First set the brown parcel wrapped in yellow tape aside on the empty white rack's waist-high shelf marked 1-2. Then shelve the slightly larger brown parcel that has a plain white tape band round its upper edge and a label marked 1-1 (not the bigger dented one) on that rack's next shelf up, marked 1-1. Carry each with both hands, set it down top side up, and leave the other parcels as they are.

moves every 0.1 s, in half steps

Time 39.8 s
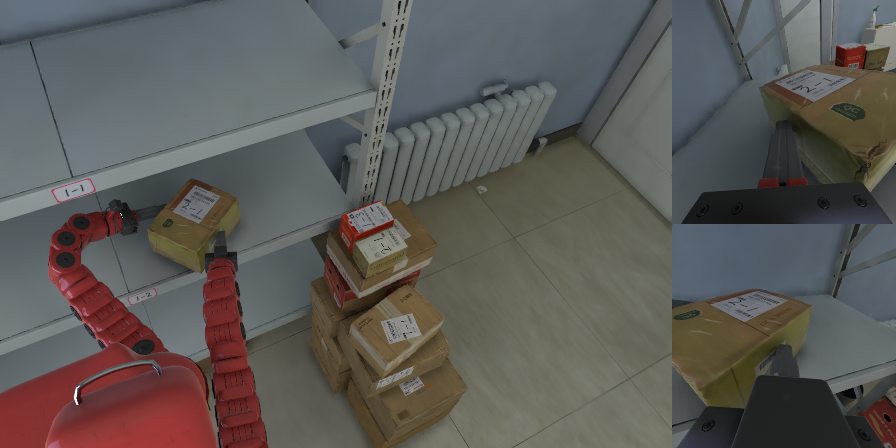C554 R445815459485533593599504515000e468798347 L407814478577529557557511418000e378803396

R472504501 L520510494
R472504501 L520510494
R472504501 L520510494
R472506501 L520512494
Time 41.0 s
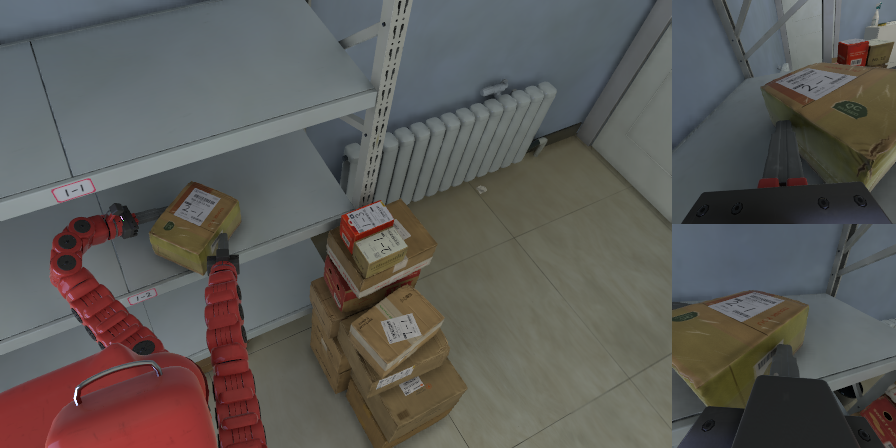C554 R447818459486532594599504514000e468801346 L406817478576529558558512419000e378805396

R497496494 L499496499
R504496490 L492494503
R513496482500496500500 L479492508
R517498472500492500500 L469486513
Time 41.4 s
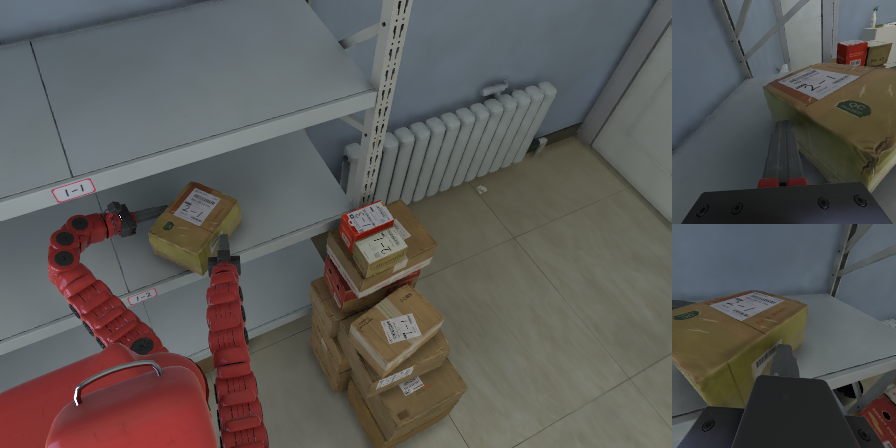C554 R448818458485532593599504515000e469802345 L404817480577529557557511418000e377802397

R511500453499486499500 L465470508
R492494435500480500500 L472452504
R469496422500478500500 L479428494
R452492423501478501500 L488408483
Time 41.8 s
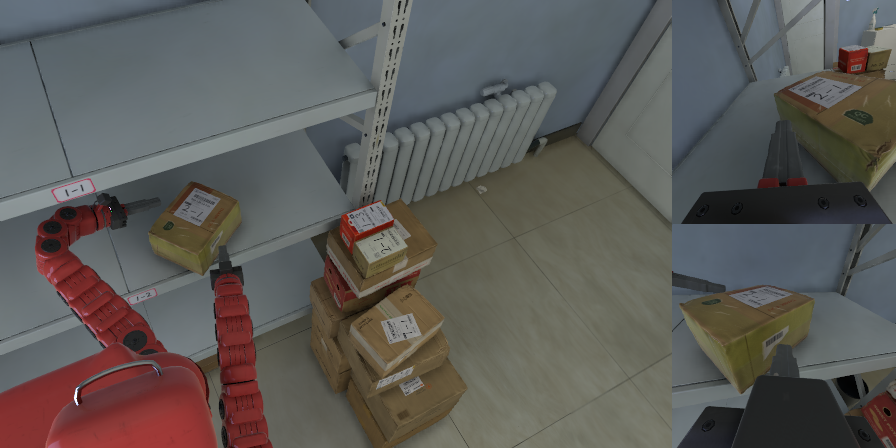C554 R447818449477533592597504523000e472809339 L400811481577528557557511418000e373790399

R450494448501484501500 L503402470
R455494481501488501500 L518402457
R455498513 L533412441
R452498534 L543422430e503530459
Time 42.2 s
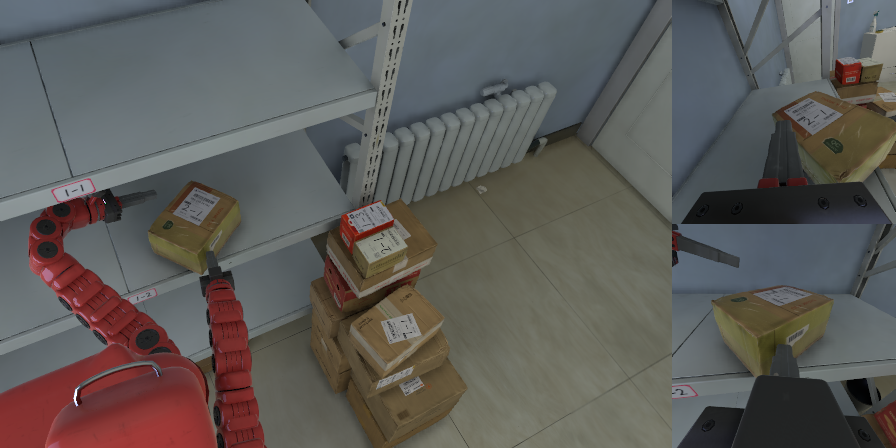C554 R438818445469532590595504531000e469811336 L402793474576529559558512419000e376788396

R448498545 L551438422e497538451
R445498547 L552454420e490540452
R455498540 L548466427e494530456
R469496531 L541474437
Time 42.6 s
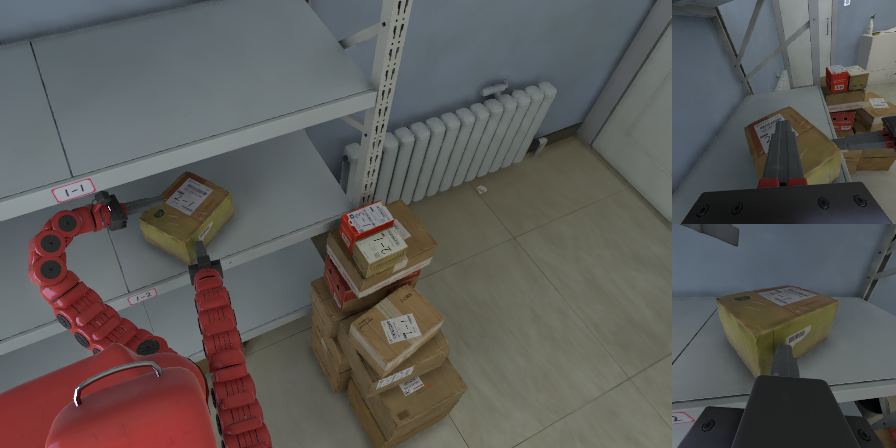C554 R430818453469532590595504531000e468801343 L410786462575530559558512419000e375794387

L528486455
R492494506
L505494488
hold
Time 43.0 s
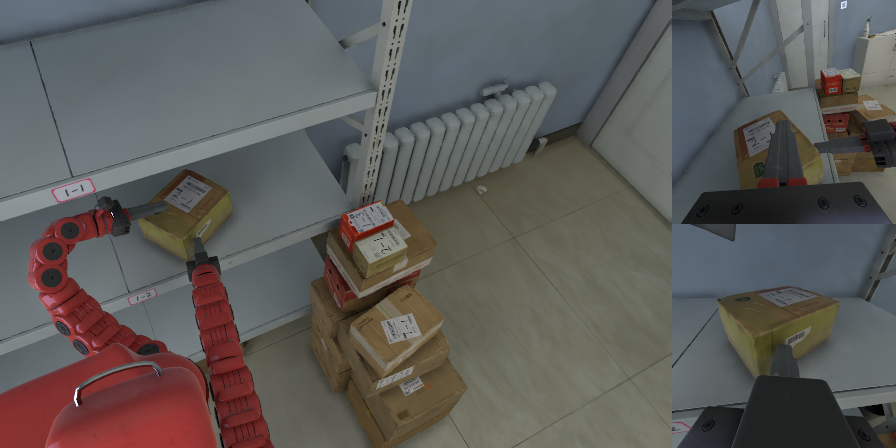C554 R429818455469532590595505531000e467797346 L413785458576529558557512419000e375796384

hold
hold
R505498488
R515498478
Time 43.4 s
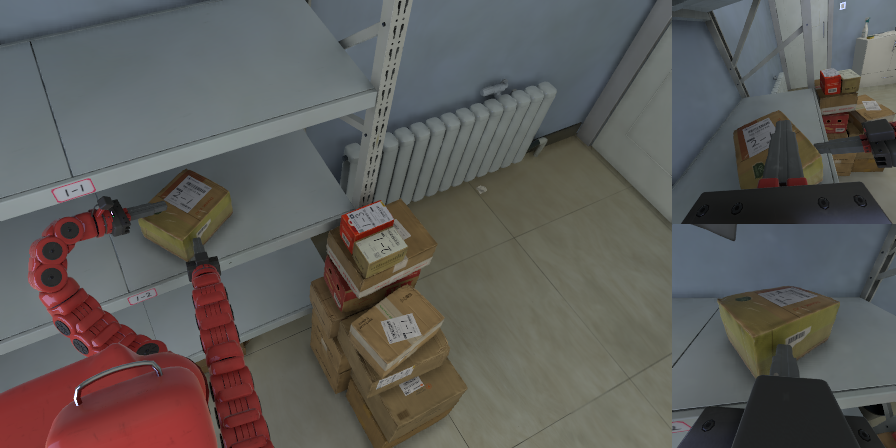C554 R429818454469532589595504531000e467797346 L413785458576529557557511419000e375796384

R530498462
R548494451 L504498496
R569498455499506504500 L525502488496498502500
R588496464499512510500 L554508479492498503500
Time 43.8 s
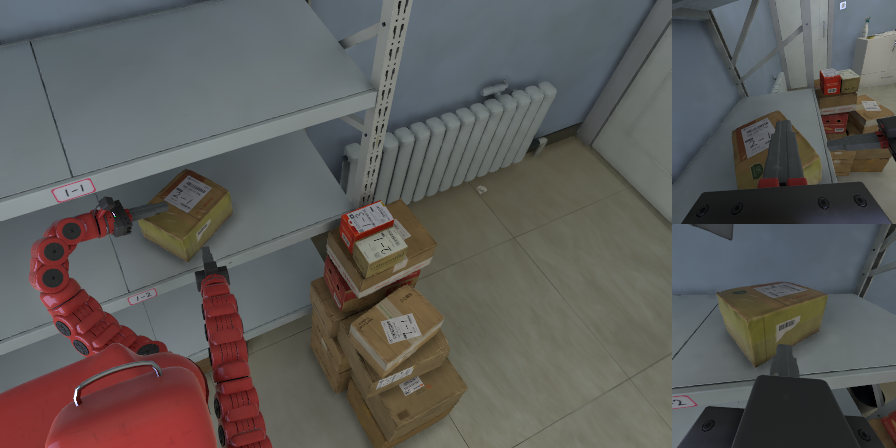C554 R437818447470533590595506530000e470807339 L415785458576530558557511419000e375797384

R611502474498518511500 L585518470489498506500
R631510476496522513500 L608528463487502505500
R649514477498526511500 L626538458489504503500
R662518478499528510500 L638546453492508500500
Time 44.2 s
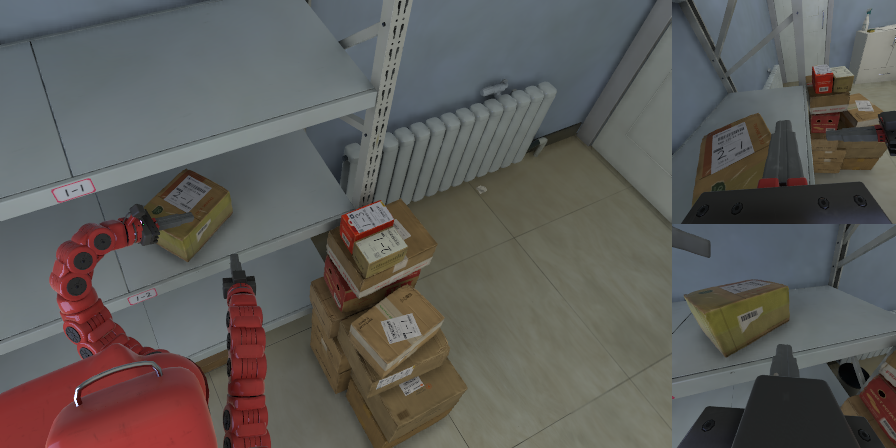C554 R459820443479532592597513518000e474815334 L433790453575536556557507418000e380800381

R668522478499530507500 L644556450494512497500
R669526479500530503500 L645562449497516494500
R667526475503530500500 L645570449498518490500
R666532471503528497500 L644574450501520490500
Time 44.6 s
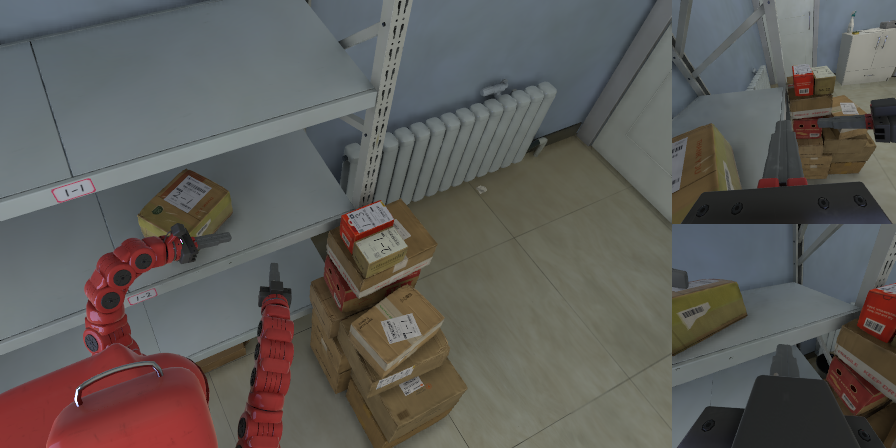C554 R486824440493532595599515502000e483821330 L457801445580535549551504414000e389810379

R667536464503526494500 L641580453504522487500
R665532457504524493500 L637584455505522486500e577596484
R662536445505522491500 L630586459506522484500e580598481
R656538434507518493500 L623586461506520484500
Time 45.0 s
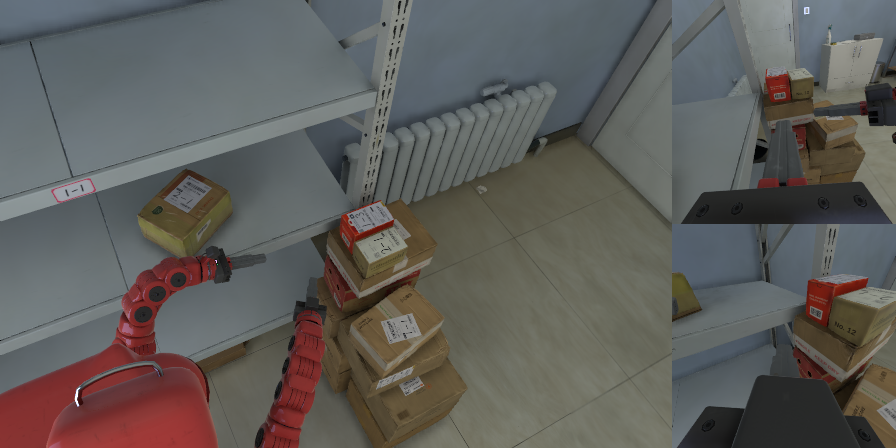C554 R513831432507530595599512490000e492829325 L479815439588527540540503409000e401825377

R651536425508516491500 L612586467508518483500
R648534416508514491500 L604588473505516483500
R641538409505510491500 L595588479506514484500
R636538405507508493500 L593590482505512486500
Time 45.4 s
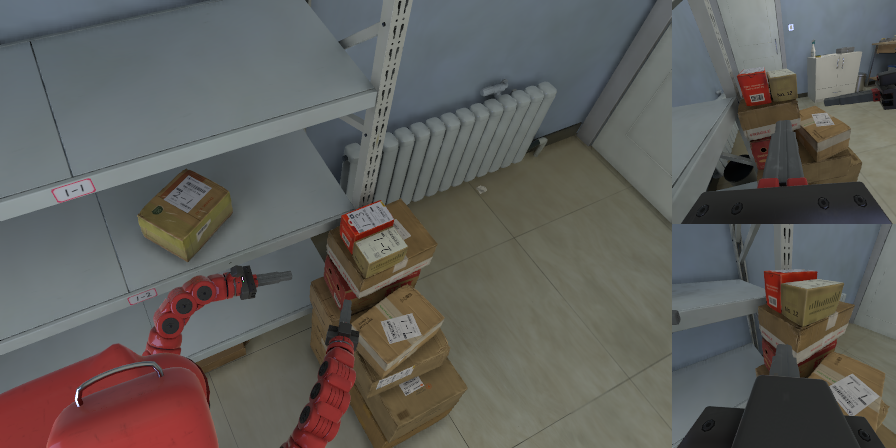C554 R537837419515526596598507483000e503838315 L497829435593517532532503405000e415841374

R630542400507506493500 L587592485505510486500
R628548397505506494500 L584596488502508489500
R622556397503504494500 L582600491502508491500
R616568398501504496500 L580606495501508496500
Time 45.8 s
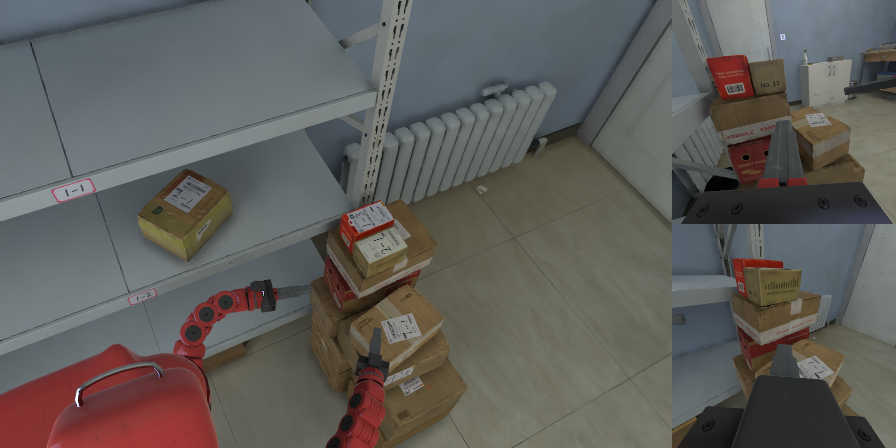C554 R558846403518523596598504480000e515846302 L511845434596509526526503404000e428853371

R609582402500504494500 L581614498500508500500
R601596411498504496500 L584624501497508506500
R590614423494504497500 L584630504496508513500
R575628439492506500500 L584632504494506519500
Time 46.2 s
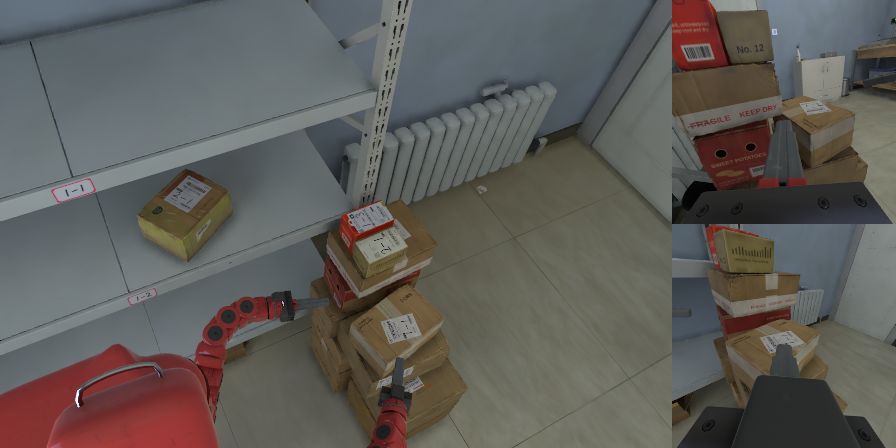C554 R575863389521524595598502478000e525853290 L525865434597511521521502402000e441860372

R552630461490506502500 L572626504492506523500
R533622482487506502500 L561612505493504526500
R518596495489506500500 L544584505494504524500
R506572500490504502500 L530558503495502520500
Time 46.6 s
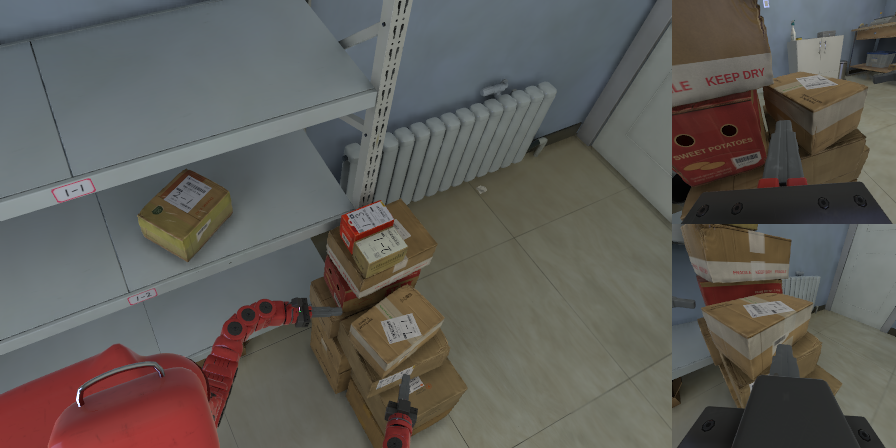C554 R581882386523529593597502475000e529856287 L535882436596523517518501402000e450860377

R499544501 L515536498
L507516498499500507500
L501502499
hold
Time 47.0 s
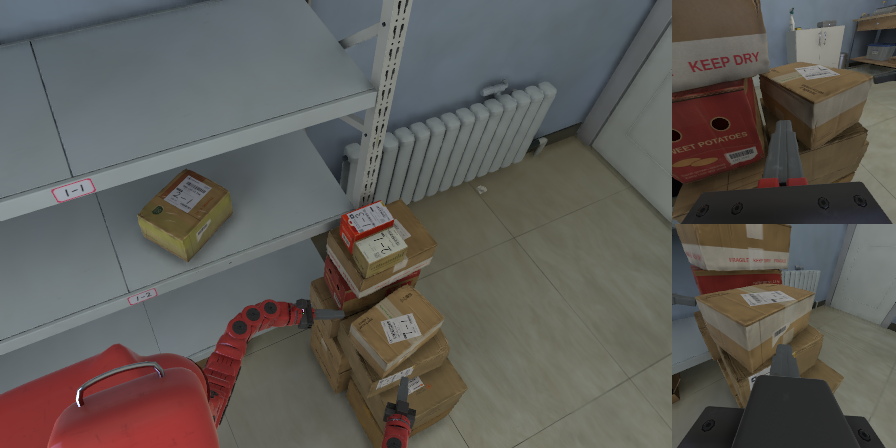C554 R581886386524531592597502475000e529857288 L536886436595527517517500402000e452859379

hold
hold
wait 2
R499496501 L500496500
hold
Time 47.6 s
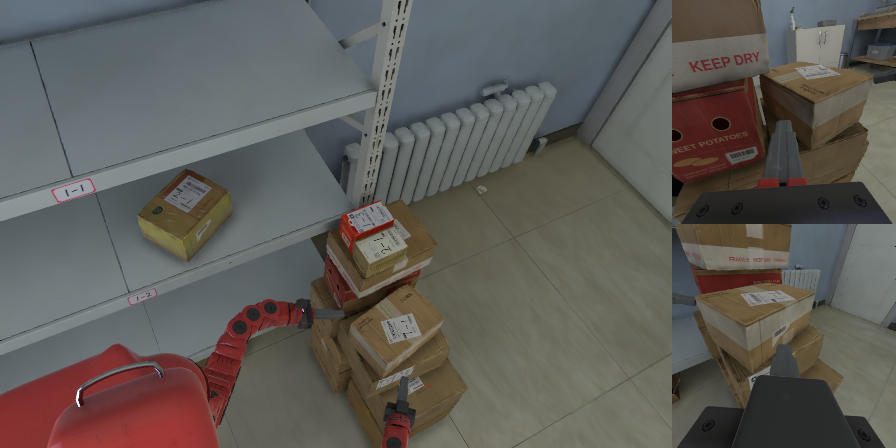C554 R581886386524531592597502475000e529857288 L536886436595528517517500402000e452859379

hold
hold
hold
R498498509500502497500 L511500500
R497502521498502493500 L525504499
